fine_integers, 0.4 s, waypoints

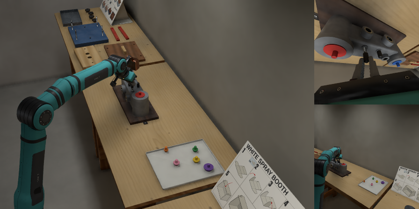R 782 444 994, 47 29 -83, -52 85 0, 15. Camera 108 -1276 2167, 35 73 -58, 90 -44 0
78247,44406,99368,-6988,24712,2114,1488

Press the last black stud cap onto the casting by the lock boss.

78233,44328,98703,-6987,24717,2110,0
